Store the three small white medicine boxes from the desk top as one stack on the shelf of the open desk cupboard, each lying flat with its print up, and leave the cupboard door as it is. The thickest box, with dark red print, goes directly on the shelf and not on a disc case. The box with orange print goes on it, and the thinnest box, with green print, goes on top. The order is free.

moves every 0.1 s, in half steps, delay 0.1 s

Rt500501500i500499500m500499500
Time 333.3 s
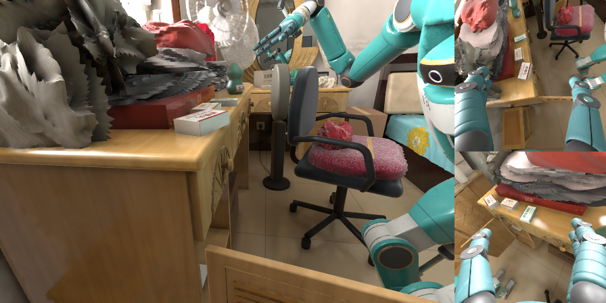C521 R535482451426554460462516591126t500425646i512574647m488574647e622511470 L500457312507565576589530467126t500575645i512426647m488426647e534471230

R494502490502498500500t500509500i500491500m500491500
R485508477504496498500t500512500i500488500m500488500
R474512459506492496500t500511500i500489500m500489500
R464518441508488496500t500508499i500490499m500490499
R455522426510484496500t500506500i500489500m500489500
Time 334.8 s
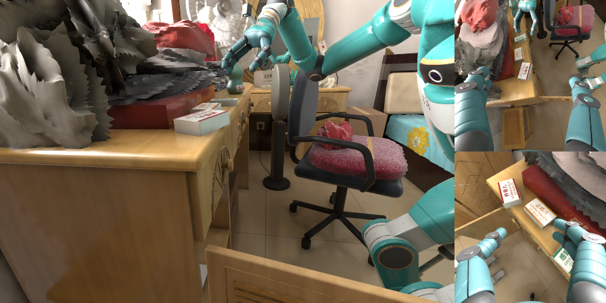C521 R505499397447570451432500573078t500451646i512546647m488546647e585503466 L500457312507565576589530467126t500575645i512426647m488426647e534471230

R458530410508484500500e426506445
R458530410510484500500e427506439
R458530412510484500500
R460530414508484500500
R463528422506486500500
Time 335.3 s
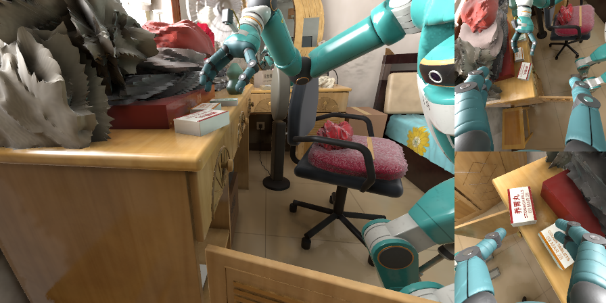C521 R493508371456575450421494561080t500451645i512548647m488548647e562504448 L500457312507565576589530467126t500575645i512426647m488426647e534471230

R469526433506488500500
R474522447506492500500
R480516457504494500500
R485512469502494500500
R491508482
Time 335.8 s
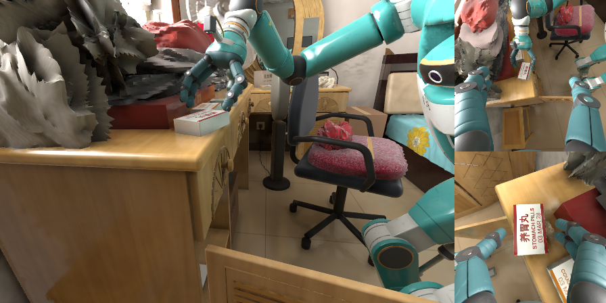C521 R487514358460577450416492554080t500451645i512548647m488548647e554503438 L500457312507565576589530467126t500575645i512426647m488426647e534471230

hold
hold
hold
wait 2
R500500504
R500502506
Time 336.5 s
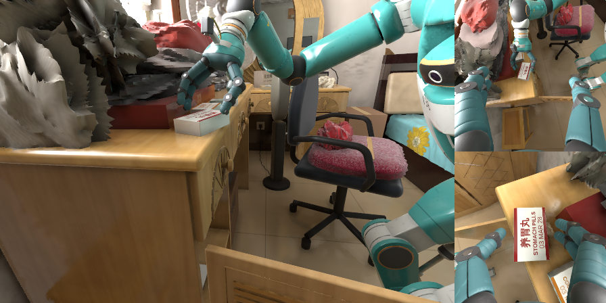C521 R486514356461577450416492553080t500451645i512548647m488548647e553503436 L500457312507565576589530467126t500575645i512426647m488426647e534471230

R500506504
R500510502
R500512500502500500500
R500512500
R500512500
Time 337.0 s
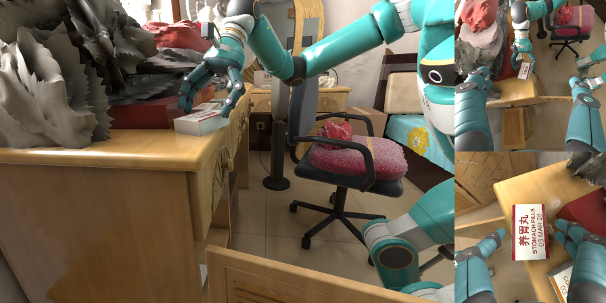C521 R486516357461578451416491553080t500451645i512548647m488548647e554504437 L500457312507565576589530467126t500575645i512426647m488426647e534471230

R500512500e506514496
R500512500e506514496
R500512500
R500510500
R500512500
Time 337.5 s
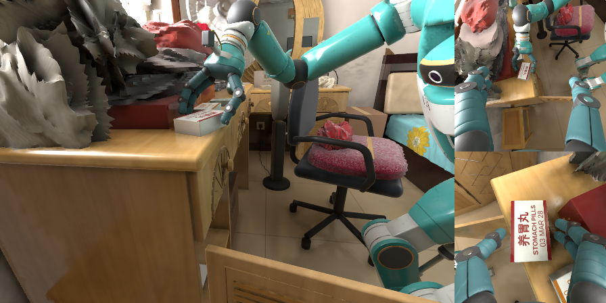C521 R486519357461578451416491553080t500451645i512548647m488548647e555507436 L500457312507565576589530467126t500575645i512426647m488426647e534471230

R500512500
R500510500
R500508500
R500508498
R500510500
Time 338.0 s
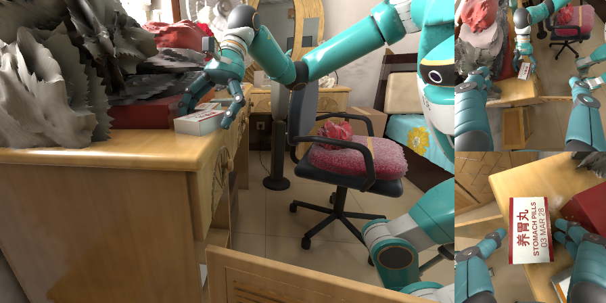C521 R486522357460578451416491553081t500451645i512548647m488549647e556508436 L500457312507565576589530467126t500575645i512426647m488426647e534471230

R500500500
hold
hold
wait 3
R500498500
Rt500505500i500496500m500496500
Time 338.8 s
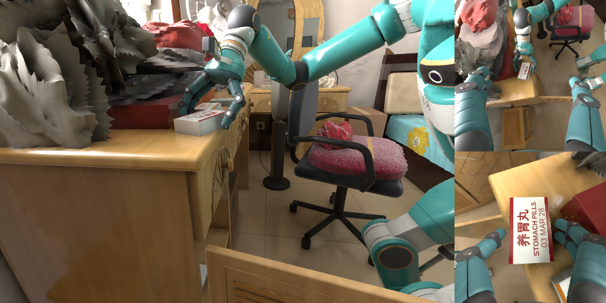C521 R486522357461578451416491553081t500451645i512548647m488549647e555508436 L500457312507565576589530467126t500575645i512426647m488426647e534471230

R500498500t500513500i500489500m500488500
Ri500489500
Rt500509500i500488500m500488500
Rt500511500i500493500m500488500
Rt500501500i500499500m500499500
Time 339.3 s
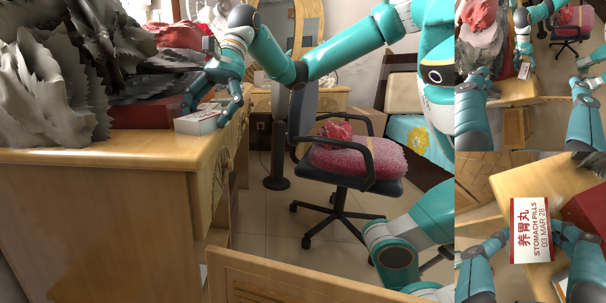C521 R486521357461578451416491553059t500462646i512538647m488537647e555507436 L500457312507565576589530467126t500575645i512426647m488426647e534471230

Rt500505499i500498499m500499499
Rt500508498i500495499m500496499
R500498500t500509498i500493499m500494499
R500492500t500510498i500492499m500492499
R500480500i500491499
R500466500t500509499
R500460500
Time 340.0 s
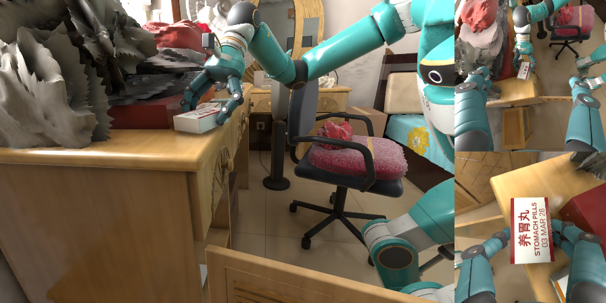C521 R486519357461578451416491553058t500463645i512538647m488538647e555506436 L500457312507565576589530467126t500575645i512426647m488426647e534471230

R500472500
R500490500
hold
hold
R516494493500504500500
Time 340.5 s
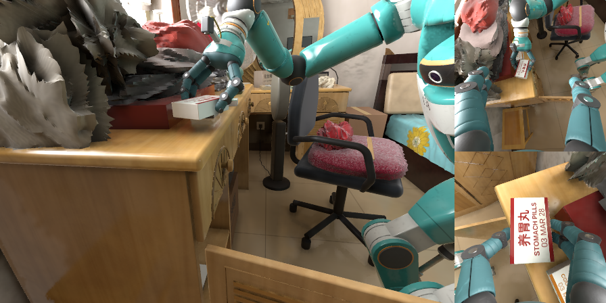C521 R486514357461578451416491553058t500463645i512538647m488537647e553503436 L500457312507565576589530467126t500575645i512426647m488426647e534471230

R533488487500512500500
R553486478502520498500
R565488471502526496500e497512482
R569494467502530496500e495518470
R567504469500534496500
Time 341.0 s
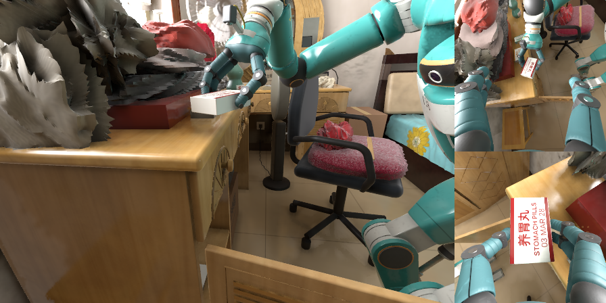C521 R498511352454578458425492566058t500463645i512538647m488537647e553505435 L500457312507565576589530467126t500575645i512426647m488426647e534471230

R559514472500536496500
R551524472502536496500e485498473
R543534474502536498500e481482481
R535542479500536498500e481480483
R527552481500534496500e483486479
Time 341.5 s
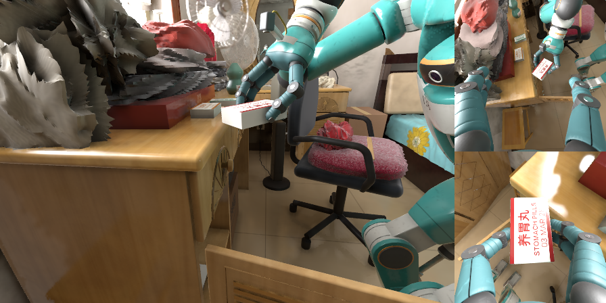C521 R512517345445579474451493587058t500463645i512538647m488537647e550506427 L500457312507565576589530467126t500575645i512426647m488426647e534471230

R521558483500534496500e483488475
R515558485500534498500e485488475
R512556490498530500500e485486477
R508546492498524500500e487486483
R502536494500516498500e489488484
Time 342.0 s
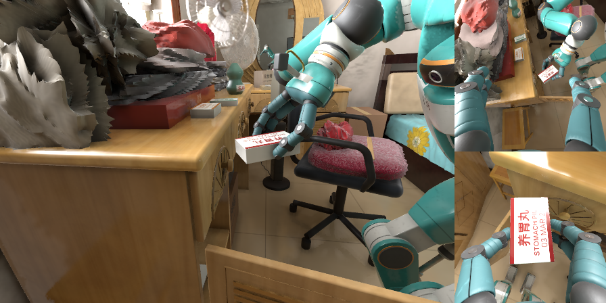C521 R517532342441580490478495597058t500463645i512538647m488537647e546502420 L500457312507565576589530467126t500575645i512426647m488426647e534471230

R500518496500508498500e494490492
hold
hold
R500500500500500500500
R500502500 L500502500
R502512500e496506500 L498512500e494520506
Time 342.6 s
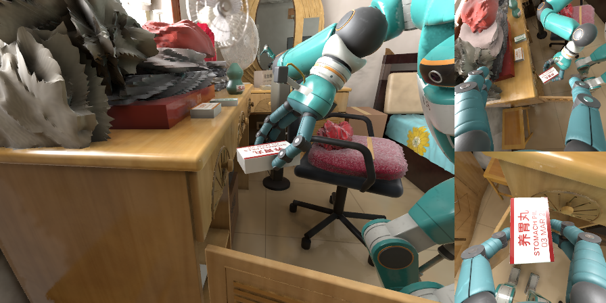C521 R517535341441580493483496598058t500463645i512538647m488537647e544500418 L500457312507565576589530467126t500575645i512426647m488426647e534471230

R502530500e492518500 L498530500500500498500e488544510
R500544500500500498500e490530502 L498546500e486560511
R500550500e490536502 L500550500e490562508
R500548500e492538500 L502548500e492558506
R498540500e492534500 L502542500e492552504
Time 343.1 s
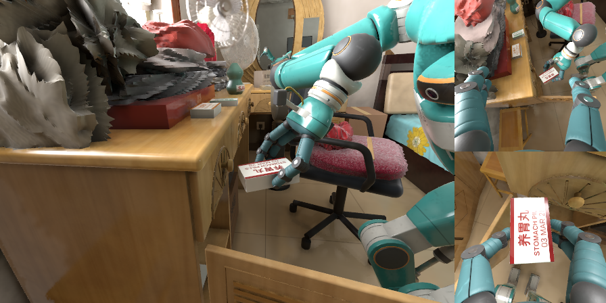C521 R517547341442581493483496598058t500463645i512538647m488537647e542509419 L499469312507565576590529467126t500575645i512426647m488426647e532486232

R498530500500500502500e490530498 L500532500e490542506
R500518500e488522499 L500516500500500502500e488530508
R500504500e492506498 L502504500e492514506
L502498500
hold
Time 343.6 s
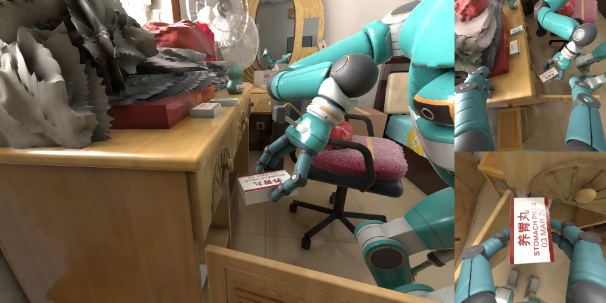C521 R517551341441580493483496598058t500463645i512538647m488537647e540513418 L500473312507565576589530467126t500575645i512426647m488426647e530493233

hold
R498504502
R496518504500504500500e498494502
R492538510500508500500e496490502
R485562515500512500500e494484502 L500500500
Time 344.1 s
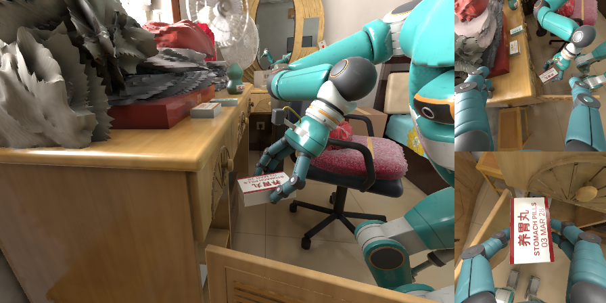C521 R516555342441580495486496599058t500463645i512538647m488537647e540511419 L500473312507565576589530467126t500575645i512426647m488426647e530493233

R481580521500516500500e502504504
R479592527502518500500
R481604529502516498500
R479604531502516498500
R477604535502516498500
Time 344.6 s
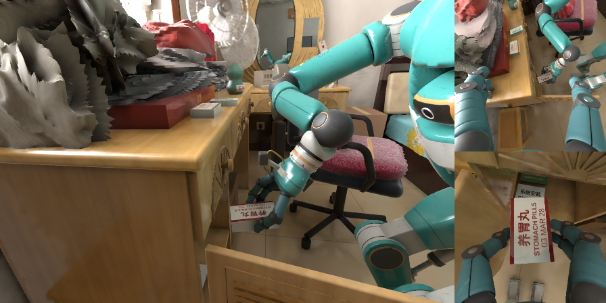C521 R510580349442581505501494600058t500463645i512538647m488537647e543519420 L500473312507565576589530467126t500575645i512426647m488426647e530493233

R474602539500514498500
R470598545500514498500
R462592552502512500500
R456586556502512500500e508512502
R450578560500510502500e498500498
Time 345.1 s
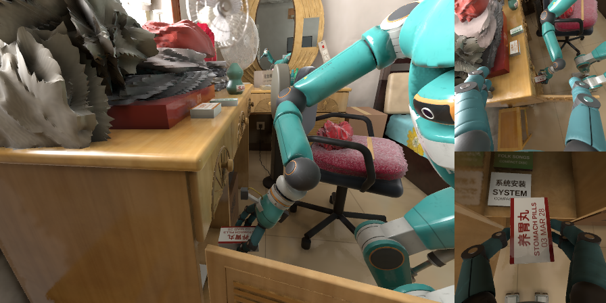C521 R502603361443581513512493599058t500463645i512538647m488537647e549527421 L500473312507565576589530467126t500575645i512426647m488426647e530492233

R445570564500510502500e502504498
R441562565502510504500
R440552561502508504500
R444542552500506504500e501508484
R448532544500506504500e493498476
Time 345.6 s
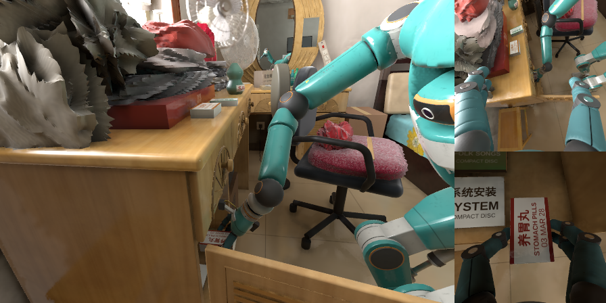C521 R485622379443580519521492597058t500463645i512538647m488537647e550530418 L500473312507565576589530467126t500575645i512426647m488426647e530492233

R453524536502504504500e493500474
R459518528502502504500e497504476
R469514521500502504500e499504480
R477508515e497500482
Re496500492
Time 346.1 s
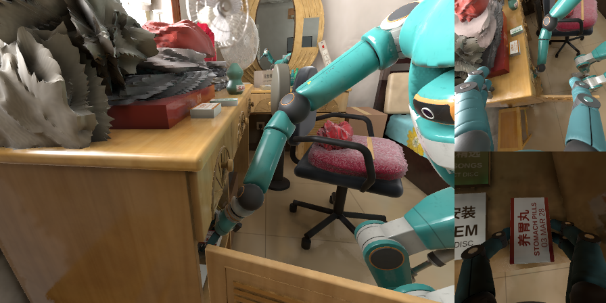C521 R476626386441578521524492597058t500463645i512538647m488537647e549530413 L500473312507565576589530467126t500575645i512426647m488426647e530492233

hold
R500500500
hold
hold
R500502494
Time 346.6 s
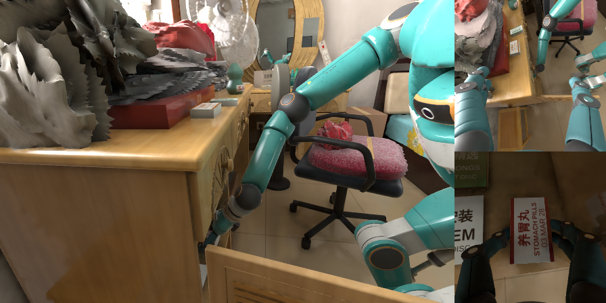C521 R475626386441578521524492597058t500463645i512538647m488537647e548530412 L500473312507565576589530467126t500575645i512426647m488426647e530493233

R498502490502502500500
R497502488
R498502490
R498504490e497498484
R498508496e497498484
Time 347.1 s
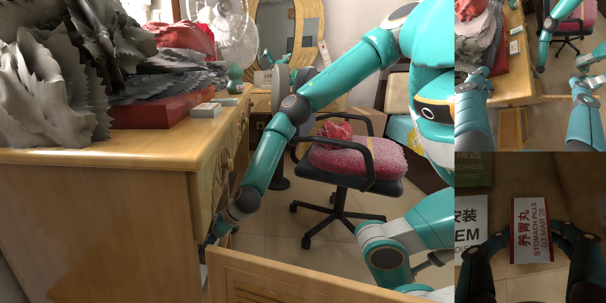C521 R474627384441578522525491596058t500463645i512538647m488537647e548530409 L500473312507565576589530467126t500575645i512426647m488426647e530493233

R498510500e499502486
R502512500e501504488
R502510500e501502488
R500500500
hold
